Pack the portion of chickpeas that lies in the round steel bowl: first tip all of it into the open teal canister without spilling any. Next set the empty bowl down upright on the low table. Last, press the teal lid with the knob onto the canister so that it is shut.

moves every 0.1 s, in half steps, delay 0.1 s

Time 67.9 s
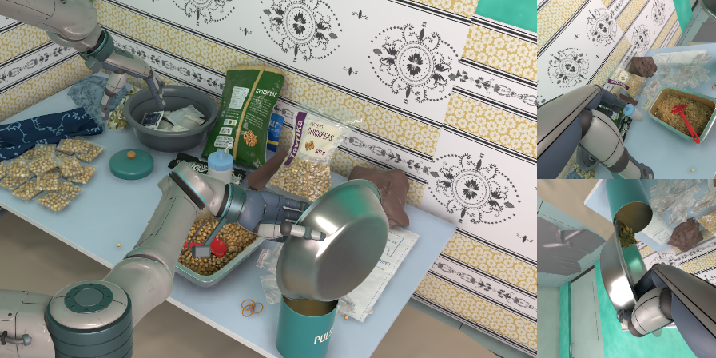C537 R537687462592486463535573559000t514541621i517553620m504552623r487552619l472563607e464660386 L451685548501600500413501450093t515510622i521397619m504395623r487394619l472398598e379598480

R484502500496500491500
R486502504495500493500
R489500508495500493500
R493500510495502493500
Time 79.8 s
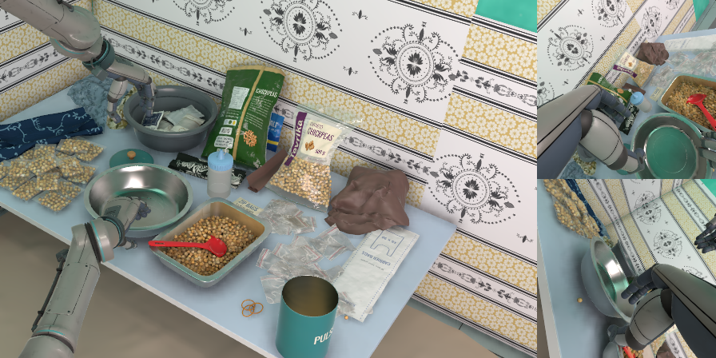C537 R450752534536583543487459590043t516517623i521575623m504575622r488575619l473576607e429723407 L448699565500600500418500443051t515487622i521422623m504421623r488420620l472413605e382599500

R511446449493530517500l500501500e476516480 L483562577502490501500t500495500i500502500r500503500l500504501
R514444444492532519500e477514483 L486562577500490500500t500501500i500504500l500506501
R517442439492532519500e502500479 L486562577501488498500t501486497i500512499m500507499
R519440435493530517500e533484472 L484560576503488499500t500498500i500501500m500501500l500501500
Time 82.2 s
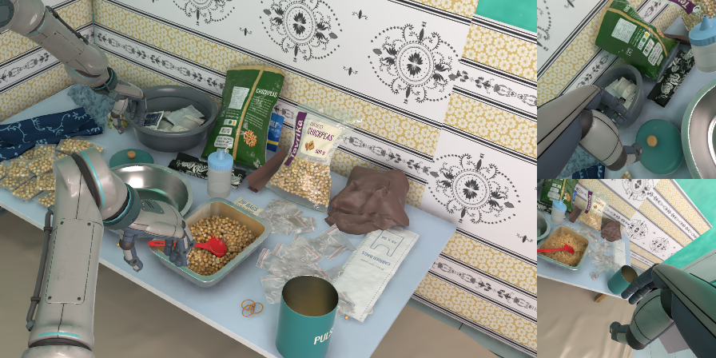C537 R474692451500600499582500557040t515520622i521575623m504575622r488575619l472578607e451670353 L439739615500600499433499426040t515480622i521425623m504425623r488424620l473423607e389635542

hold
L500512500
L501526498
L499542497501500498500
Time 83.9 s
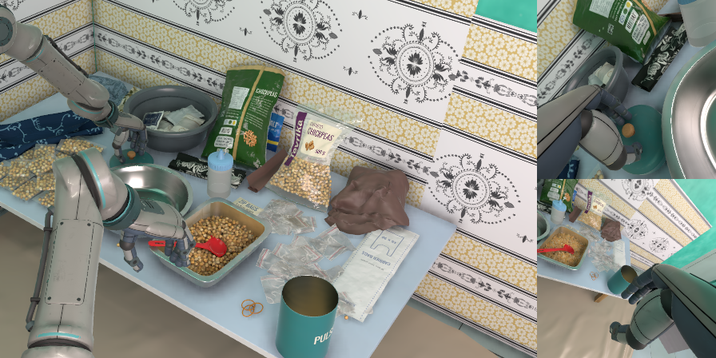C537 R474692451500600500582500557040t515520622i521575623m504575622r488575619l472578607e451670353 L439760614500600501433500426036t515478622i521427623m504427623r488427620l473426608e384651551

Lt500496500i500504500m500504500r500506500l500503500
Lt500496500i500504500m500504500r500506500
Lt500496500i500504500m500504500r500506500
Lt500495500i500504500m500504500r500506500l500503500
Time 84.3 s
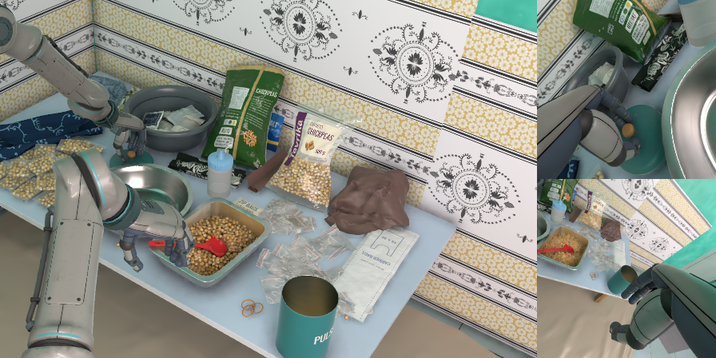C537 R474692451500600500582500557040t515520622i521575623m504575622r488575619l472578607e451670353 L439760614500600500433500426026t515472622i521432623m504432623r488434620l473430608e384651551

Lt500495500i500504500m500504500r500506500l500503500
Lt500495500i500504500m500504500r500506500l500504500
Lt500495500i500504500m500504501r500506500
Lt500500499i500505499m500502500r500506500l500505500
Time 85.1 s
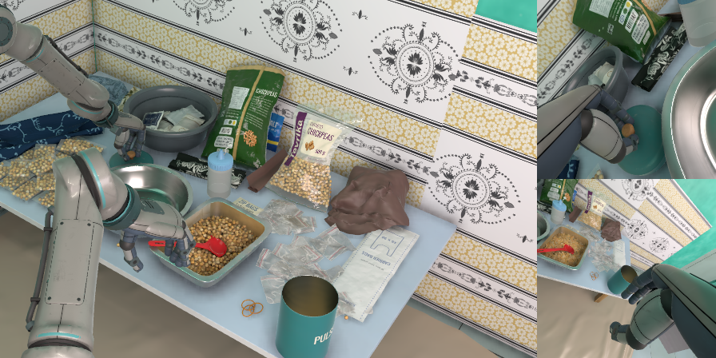C537 R474692451500600500582500557040t515520622i521575623m504575622r488575619l472578607e451670353 L439760614500600500433500426015t515466621i521437623m504436623r488442620l473439608e384651551

Li500508499m500505499
hold
hold
hold
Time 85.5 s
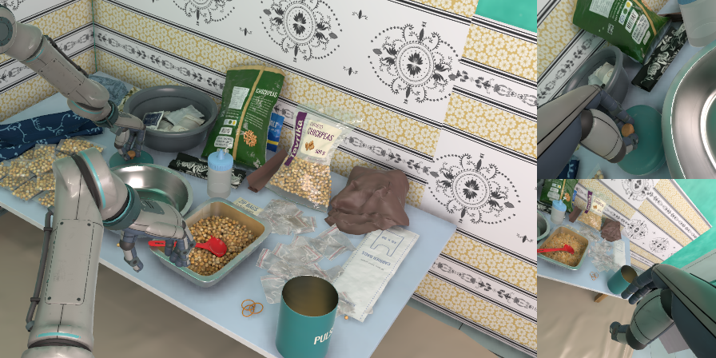C537 R474692451500600500582500557040t515520622i521575623m504575622r488575619l472578607e451670353 L439760614500600500433500426014t515466621i521438623m504437623r488442620l473440608e384651551

L495496502
L489488503
L484474505
L482460504
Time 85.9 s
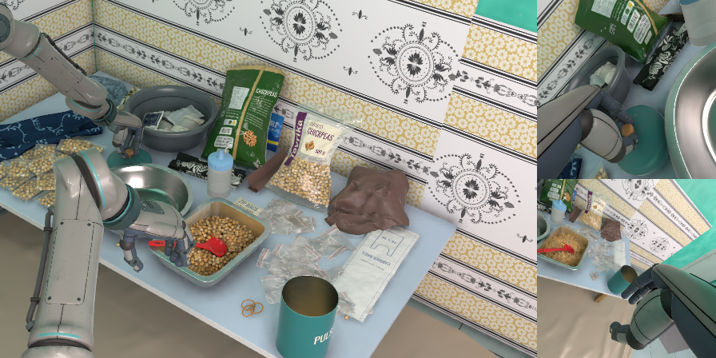C537 R474692451500600500582500557040t515520622i521575623m504575622r488575619l472578607e451670353 L437758615500600501433500426014t515466621i521438623m504437623r488442620l473440608e382648551

L486446504
L492436502
L499432497t501487495i499508498m501505498
L505430491t501485495
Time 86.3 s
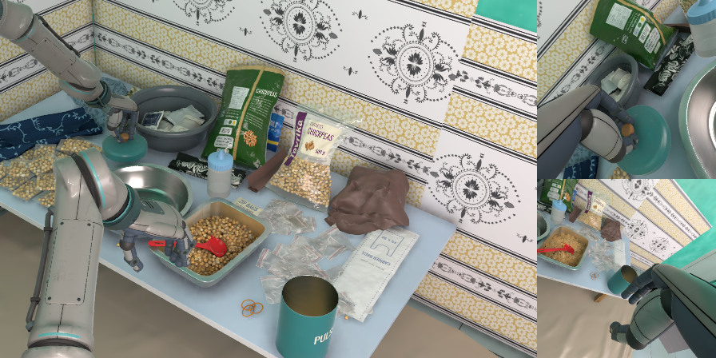C537 R474692451500600500582500557040t515520622i521575623m504575622r488575619l472578607e451670353 L435745615500600501433501426014t515466621i521437623m504437623r488442620l473440608e382637548

L514426478500508500500t502484494i499510498
L525428461500518500500
L538436446497522501500m500506497e512448457
L548444433499522502500e519454453
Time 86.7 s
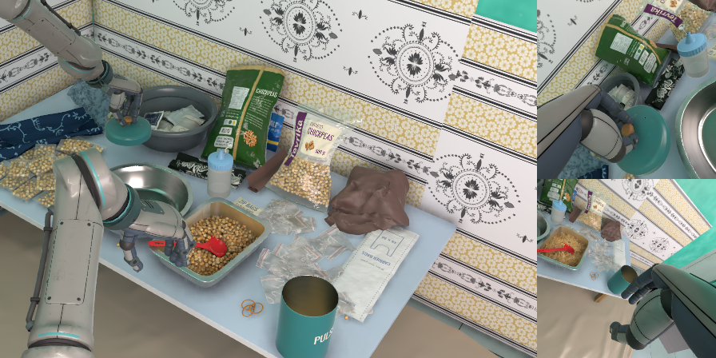C537 R474692451500600500582500557040t515520622i521575623m504575622r488575619l472578607e451670353 L439731609501600501427501432013t515465621i521438623m504437623r488442620l473440608e382628543

L554452420500522500500e517458452
L556460417500522500500
L560468414498520499500
L561476412498518499500
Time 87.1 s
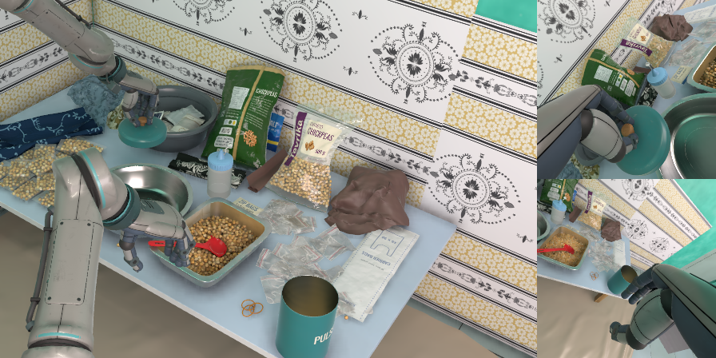C537 R474692451500600500582500557040t515520622i521575623m504575622r488575619l472578607e451670353 L450721592500600501417501445013t515465622i521438623m504437622r488442620l473440608e386619533

L558480413500516500500
L559484412499516502500
L561486412499516502500
L558492413500516500500
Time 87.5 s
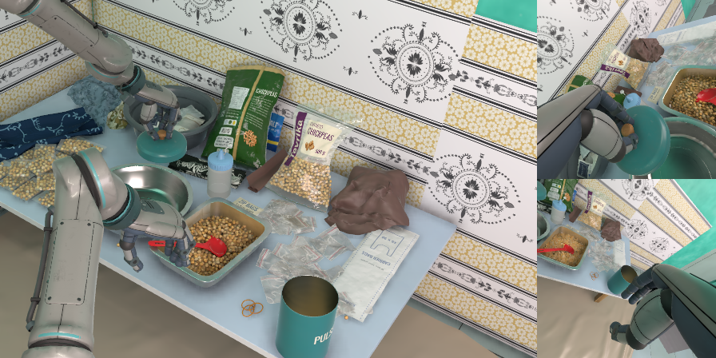C537 R474692451500600499582500557040t515520622i521575623m504575622r488575619l472578607e451670353 L463717573500600501410500455013t515465622i521438623m504437622r488442620l473440608e390614523

L560496410498516499500e527498453
L561496412498516499500e531504451
L561500412500516500500e530508453
L559504412500516500500t501487495i500508498m500504498e529512454
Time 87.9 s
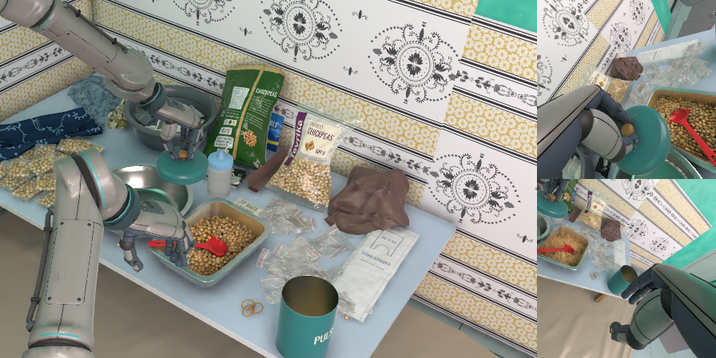C537 R474692451500600499582500557040t515520622i521575623m504575622r488575619l472578607e451670353 L478716551500600501405500468013t515465622i521438623m504437622r488442620l473440608e398615509

L559508412498516499500t501489496i500507498e530516457
L559512412498516499500t501490497i500506499m500504499
L558516413501516498500
L558524413501516498500
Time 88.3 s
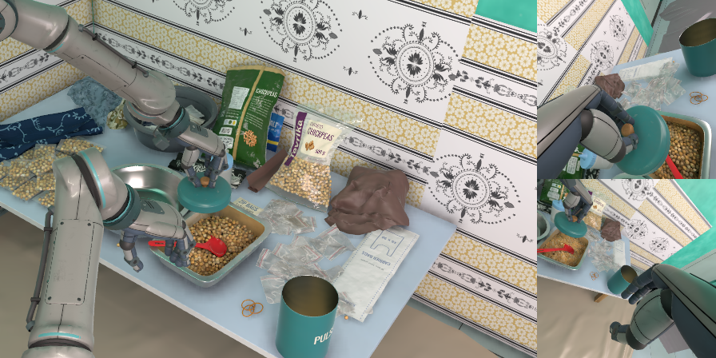C537 R474692451500600499582500557040t515520622i521575623m504575622r488575619l472578607e451670353 L489718534500600500402500478013t515466622i521438623m504437622r488442620l473440608e404618502

L558530413500518500500
L555538416500518500500e530544482
L553546419500518500500t502488496e531550494
L551556427498518499500e530558498
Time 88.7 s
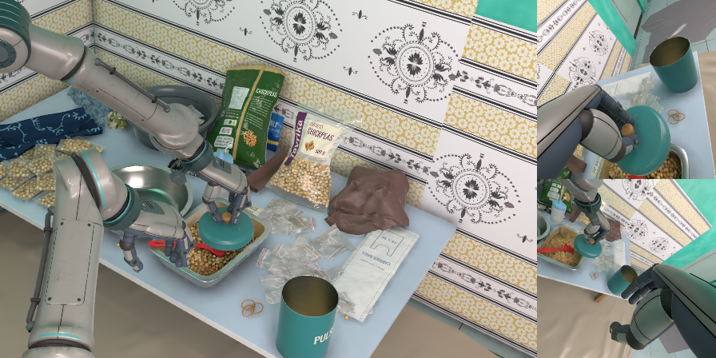C537 R474692451500600499582500557040t515520622i521575623m504575622r488575619l472578607e451670353 L503727513500600501400500493013t515466622i522438623m504437623r488442620l473440608e412629495

L544568435499520497500e530568503
L539580441501520498500t502486495i499507498e530580503
L530584457501512498500t502484494i499508498m501505498
L521582470500506500500i499510498
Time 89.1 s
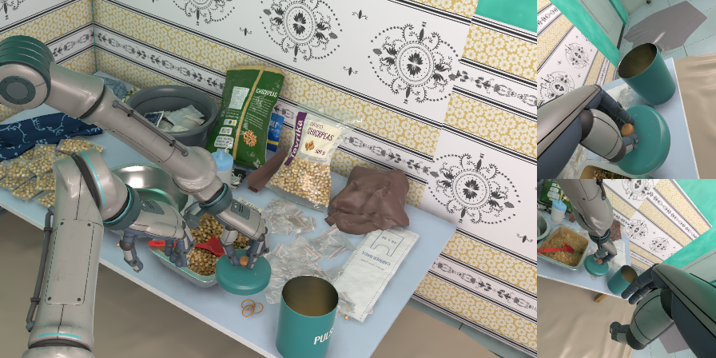C537 R474692451500600499582500557040t515520622i521575623m504575622r488575619l472578607e451670353 L510741501500600500400500505013t515465622i521438623m504437623r488442620l473440608e417641494

L512576482t502484494m501506498r500501499l500501500
L507562492i499511497
L503546499
L503534499t501487495i499508498
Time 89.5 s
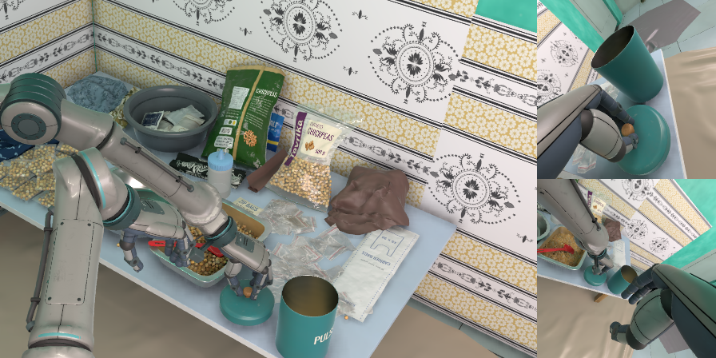C537 R474692451500600500582500557040t515520622i521575623m504575622r488575619l472578607e451670353 L513756497499600500400499507013t515465622i521438623m504437623r488443619l473441608e420656494

L502524501t501489496i500507498m500505498
L500514500
L499506502
L500502500501500498500
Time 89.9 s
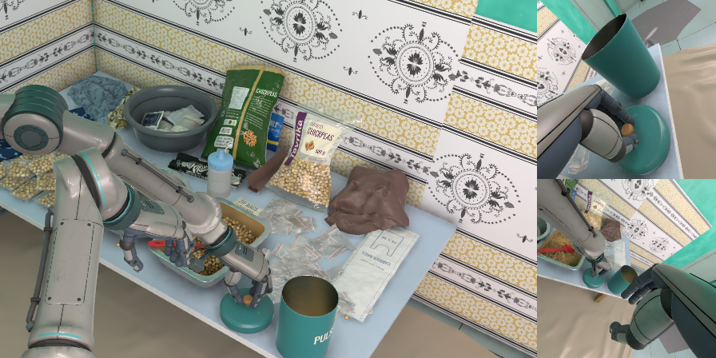C537 R474692451500600500582500557040t515520622i521575623m504575622r488575619l472578607e451670353 L513761497500600500400500507013t515465622i522438622m504437623r488443619l473441608e421662494

hold
Lt501488496i499508498m500506498
Lt501486495i499509498
Lt502484494i499510497m500507497
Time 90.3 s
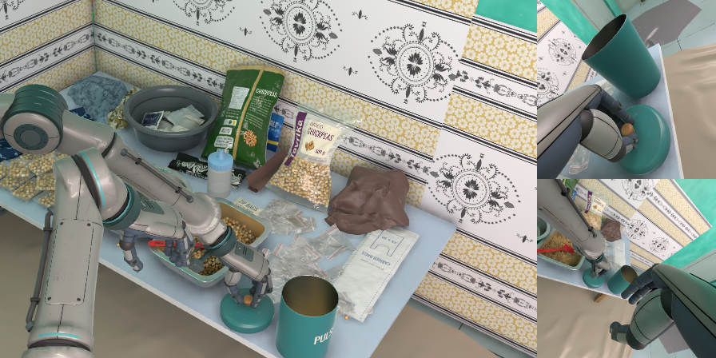C537 R474692451500600500582500557040t515520622i521575623m504575622r488575619l472578607e451670353 L513761497500600501400500507013t515465622i521438623m504437623r488443619l473441608e421662494

hold
hold
hold
hold
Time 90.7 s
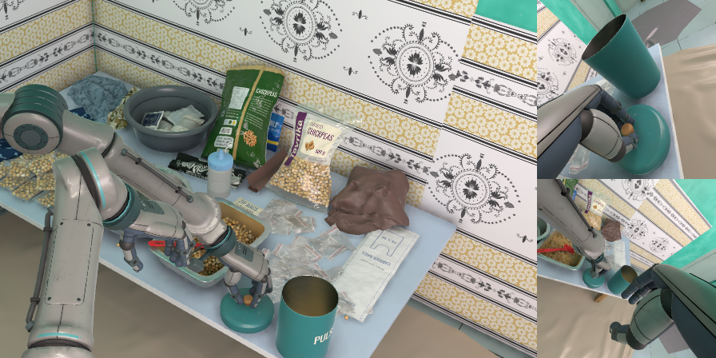C537 R474692451500600500582500557040t515520622i521575623m504575622r488575619l472578607e451670353 L513761497500600500400500507013t515465622i521438622m504437623r488443619l473441608e421662494

hold
hold
hold
hold
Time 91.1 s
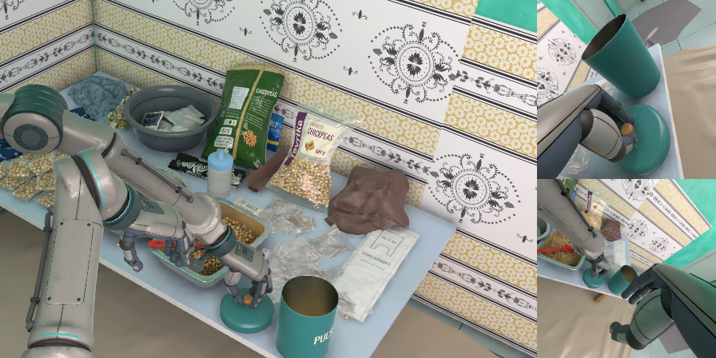C537 R474692451500600500582500557040t515520622i521575623m504575622r488575619l472578607e451670353 L513761497500600500400500507013t515465622i521438622m504437623r488443619l473441608e421662494

hold
hold
hold
hold
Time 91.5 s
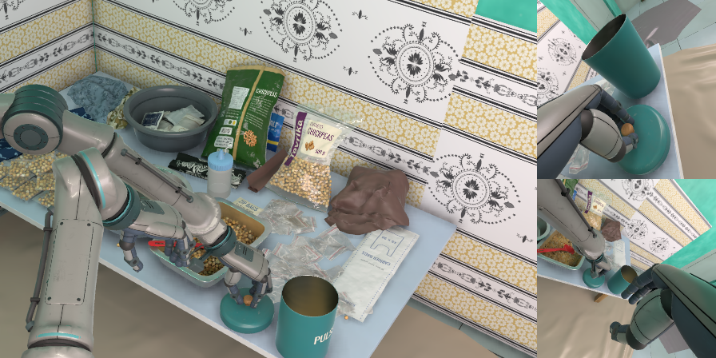C537 R474692451500600500582500557040t515520622i521575623m504575622r488575619l472578607e451670353 L513761497500600500400500507013t515465622i521438622m504437623r488443619l473441608e421662494

hold
hold
hold
Lt501485495i499510498
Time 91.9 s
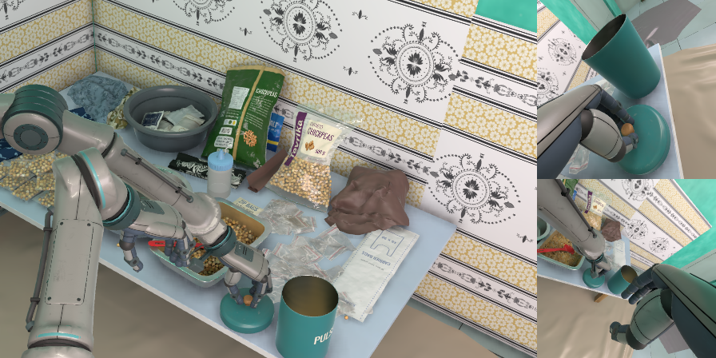C537 R474692451500600500582500557040t515520622i521575623m504575622r488575619l472578607e451670353 L513761497500600500400500507013t515465622i521438622m504437623r488443619l473441608e421662494

hold
Lt501486495
Lt500491497i500507498m501505498
Lt500497499i500501500m500501500
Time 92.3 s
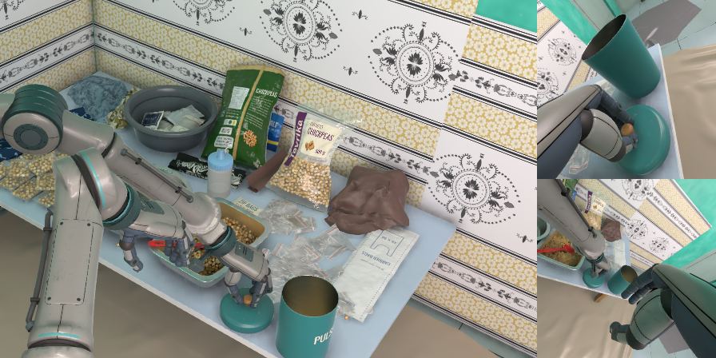C537 R474692451500600500582500557040t515520622i521575623m504575622r488575619l472578607e451670353 L513761497500600500400500507013t515465622i521438623m504437623r488443619l473441608e421661494

Lt500501500i500498500m500499500r500499500l500499500
Lt501503500i500496500m500496500r500496500l500496500
Lt501506500i500494500m500494500r500493500l500493500
L499502502t501520500i500485500m500487500r500483500l499483499
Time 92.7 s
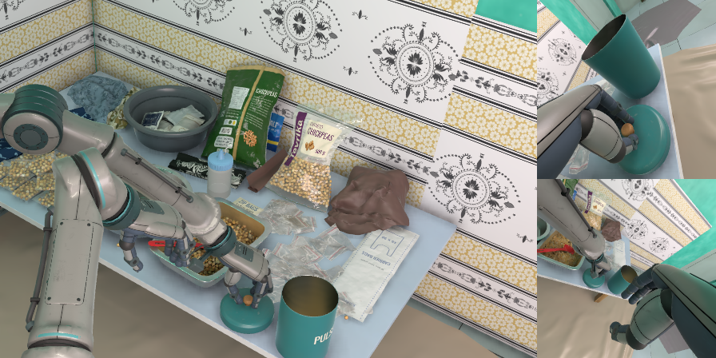C537 R474692451500600500582500557040t515520622i521575623m504575622r488575619l472578607e451670353 L513761497500600501400500507017t515467622i521435623m504435623r488440619l473438608e421661494

Lt500523500i500486500m500484500l500486499
Lt500522499i500491500m500482499r500488500l501490499
Lt500508500m501486499r500493500l500493499
Lt500498500m501491499
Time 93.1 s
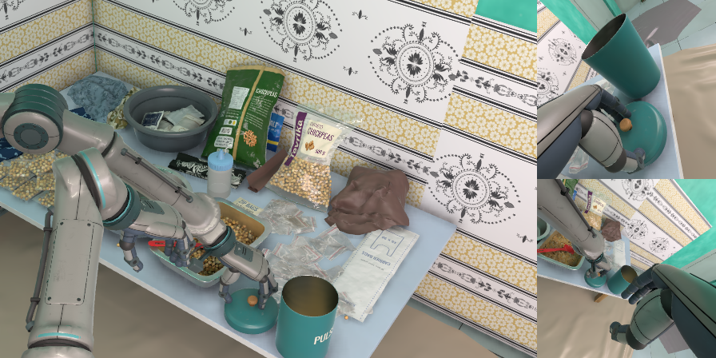C537 R474692451500600500582500557040t515520622i521575623m504575622r488575619l472578607e451670353 L513761497501600501400501507056t515490621i521421623m504417622r488424619l473423607e421661494

Lt500494501m500502501
Lm500508501r500499500
hold
Lm500506500
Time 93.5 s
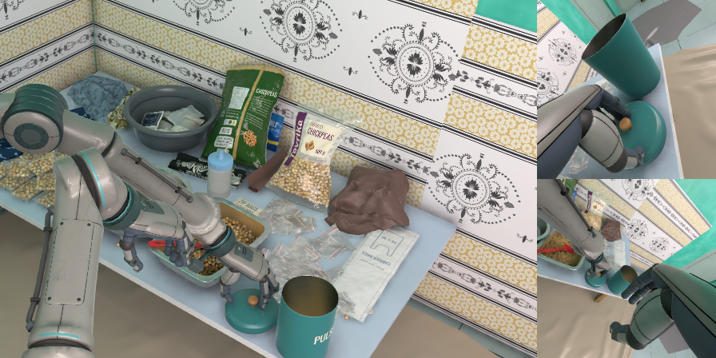C537 R474692451500600500582500557040t515520622i521575623m504575622r488575619l472578607e451670353 L513761497501600501400501507050t515485622i521421623m504418623r487421619l473419607e421661494

Lm500504500
hold
Lm500503500
hold
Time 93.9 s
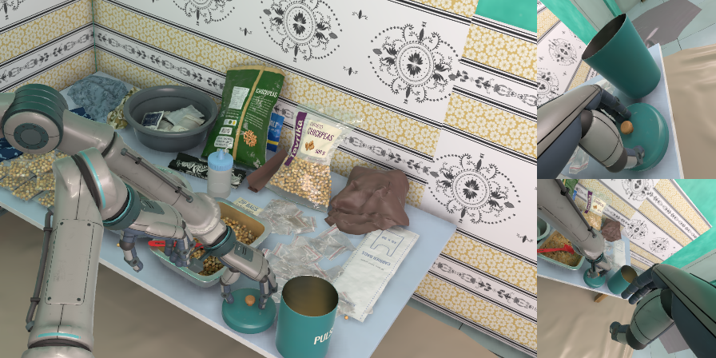C537 R474692451500600500582500557040t515520622i521575623m504575622r488575619l472578607e451670353 L513761497501600501400501507048t515484622i521421623m504421623r487421619l473419607e421661494

hold
Lm499500501
L500500500
hold
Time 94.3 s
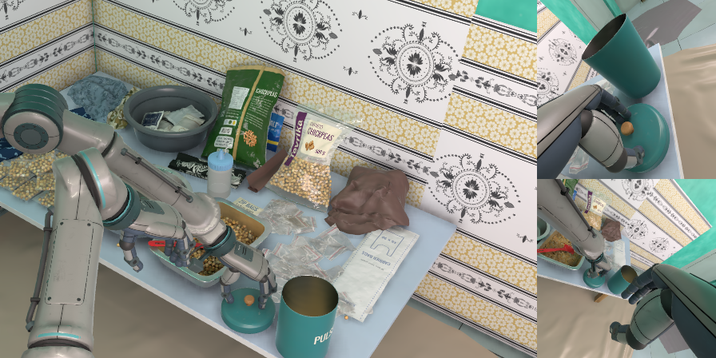C537 R474692451500600500582500557040t515520622i521575623m504575622r488575619l472578607e451670353 L513761497501600501400501507047t515484622i521421623m504423623r487421619l473419607e421661494

L500500500m500498500
hold
L500498500
Lm500498500
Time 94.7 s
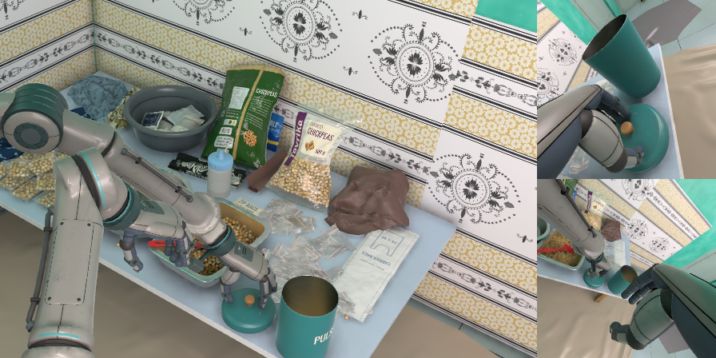C537 R474692451500600500582500557040t515520622i521575623m504575622r488575619l472578607e451670353 L513760498501600501400501507048t515484622i521421623m504421623r487421619l473419607e421661494

L501496498m500499500
hold
L502496501
hold
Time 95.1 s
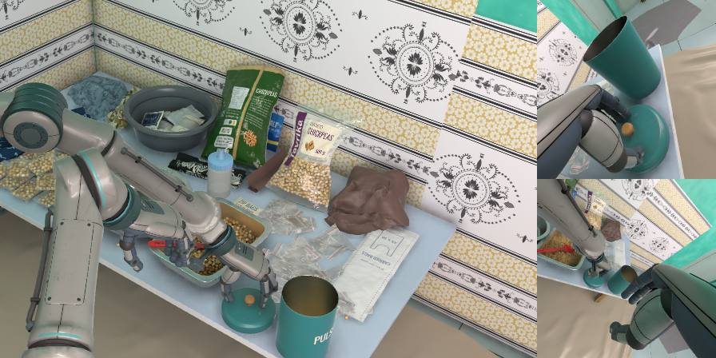C537 R474692451500600500582500557040t515520622i521575623m504575622r488575619l472578607e451670353 L513760497501600501400501507049t515484622i521421623m504421623r487421619l473419607e421661494

L503496499
L503496499
L503496499
hold
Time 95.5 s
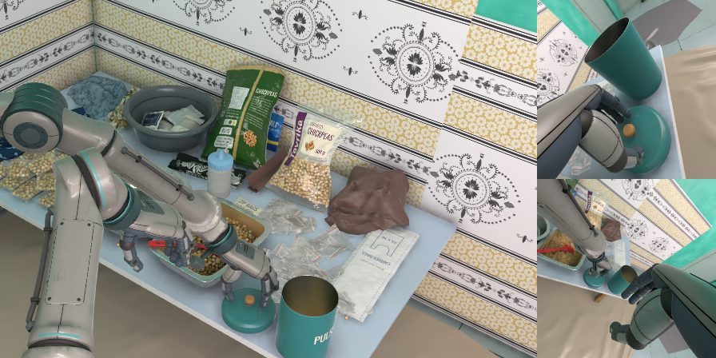C537 R474692451500600500582500557040t515520622i521575623m504575622r488575619l472578607e451670353 L514759497501600501400501507049t515484622i521421623m504421623r487421619l473419607e421661494

hold
hold
L500490500
L499476502
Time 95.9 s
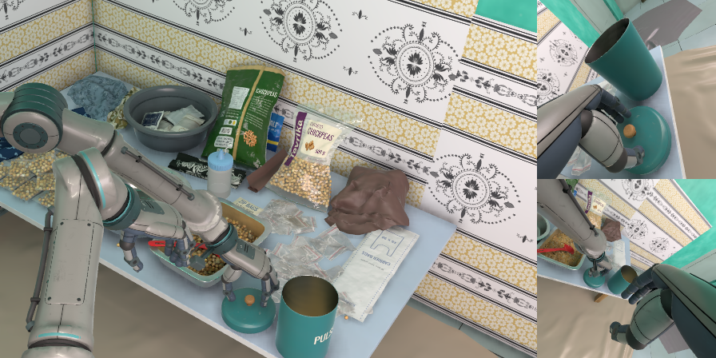C537 R474692451500600500582500557040t515520622i521575623m504575622r488575619l472578607e451670353 L514759497501600501400500507049t515484622i521421623m504421623r487421619l473419607e421661494

L495454504
L491434509499498502500
L480418516499492502500
L465412527500486500500
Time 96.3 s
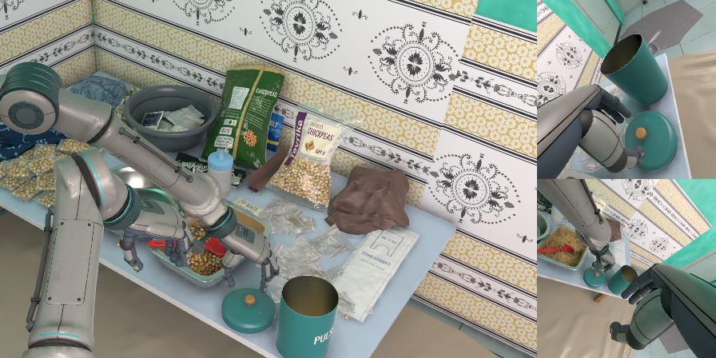C537 R474692451500600500582500557040t515520622i521575623m504575622r488575619l472578607e451670353 L511745499500600500400500504049t515484622i521421623m504421623r487421619l473419607e419646494

L451416532500480500500
R501500503 L441424538499476502500
R507506508 L432434541499478502500
R516514518 L426440544500478500500
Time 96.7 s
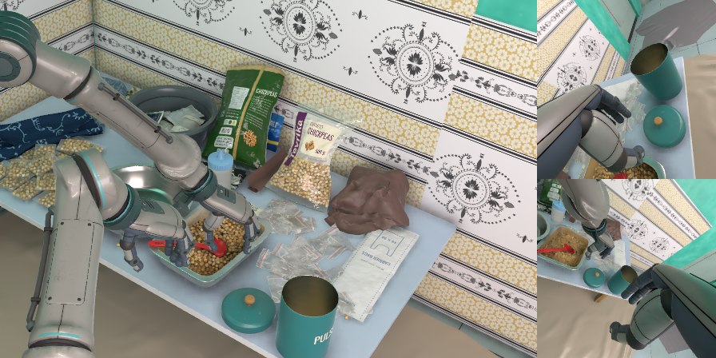C537 R474692451500600500582500557040t515520622i521575623m504575622r488575619l472578607e451670353 L501730506501600501400501490049t515484622i521421623m504421623r487421619l473419607e413630493

R527528535 L422448544499480502500
R539540550 L418452547499482502500
R549548561500502500500e525534559 L415458547499484502500
R555552566e523536562 L413462546499484502500
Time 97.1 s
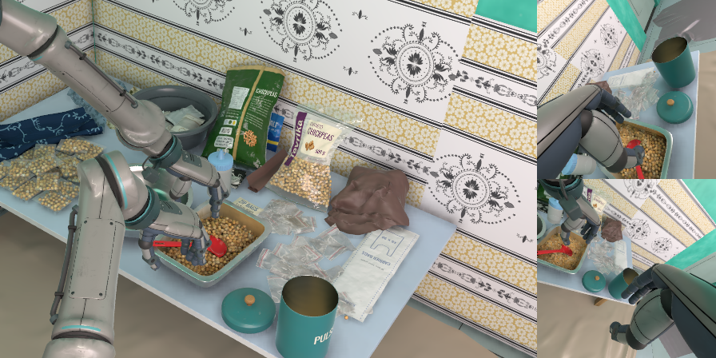C537 R482700461500600499583501556040t515520622i521575623m504575622r488575619l472578607e456676363 L482718517501600500403501475049t515484622i521421623m504421623r487421619l473419607e398610497

R556556569e518538567 L413464544499486502500
R556556569503502499500 L410466545501486503500
R554556568 L410468545501488503500
R556558569e509528568 L410470545499488502500
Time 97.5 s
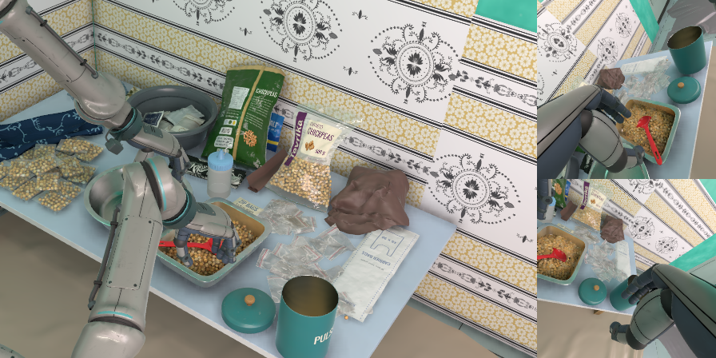C537 R495712476499600500583501555040t515520622i521575623m504575622r488575619l472578607e460682377 L463710527501600501406501465049t515484622i521421623m504421623r487421619l473419607e383600501

R554560568501502498500e505526571 L416474541500490500500
R553562565e500524571 L426478535500490500500
R553566565e497522573 L445484525
R548568562503502499500e493520571 L466492516499496502500
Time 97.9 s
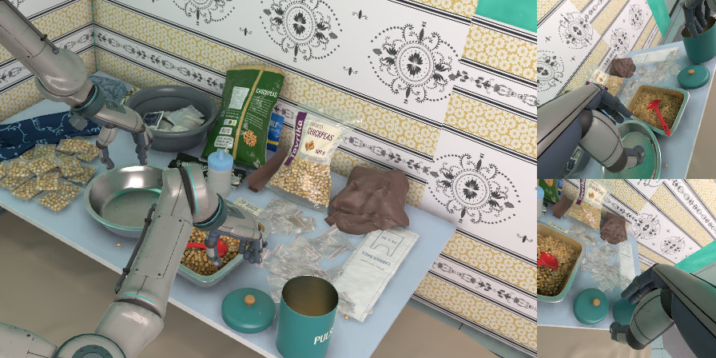C537 R505724488500600499584501555040t515520622i521575623m504575622r488575619l472578607e460686389 L448705533501600500409501459049t515484622i521421623m504421623r487421619l473419607e371596504

R540568551 L486498509
R534566539501502498500
R521554525
R508536511
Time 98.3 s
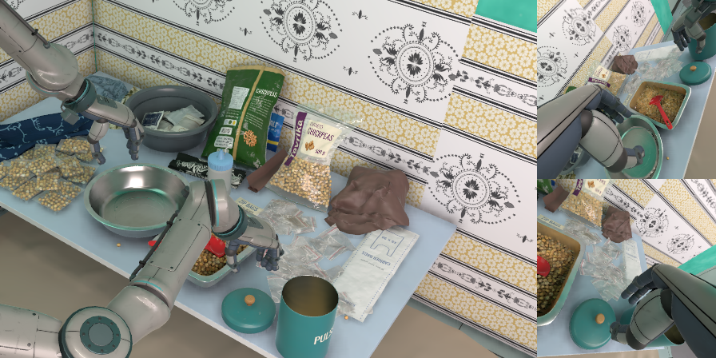C537 R513738498500600499584501554040t515520622i521575623m504575622r488575619l472578607e459689403 L445705535501600500409501458049t515484622i521421623m504421623r487421619l473419607e368594504

R504518502
L500500500
hold
hold
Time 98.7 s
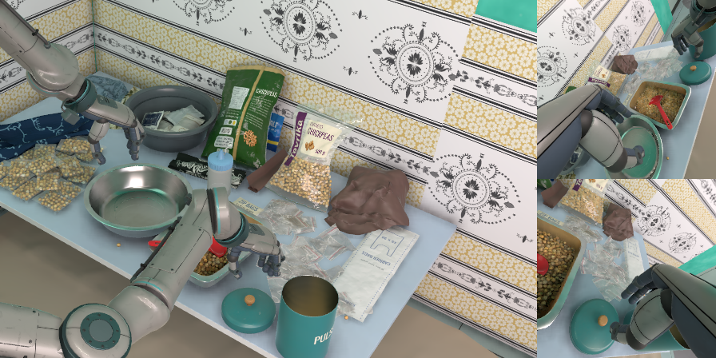C537 R514741499500600500584500554040t515520622i521575623m504575622r488575619l472578607e458690405 L445705535501600500409501458049t515484622i521421623m504421623r487421619l473419607e368594504

R500512500
R502526501e494514503
R504544500e489520508
R504554500502500501500e490520510
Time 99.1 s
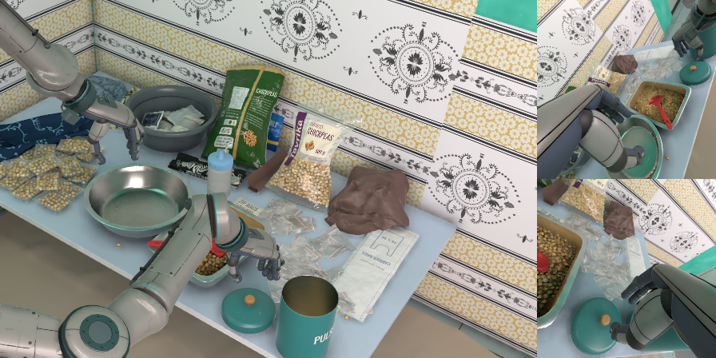C537 R514746499500600500584500554040t515520622i521575623m504575622r488575619l472578607e457692406 L445705535501600500409501458049t515484622i521421623m504421623r487421619l473419607e368595503

R503562499e490518510
R503562499e489518512
R503552499
R500542500
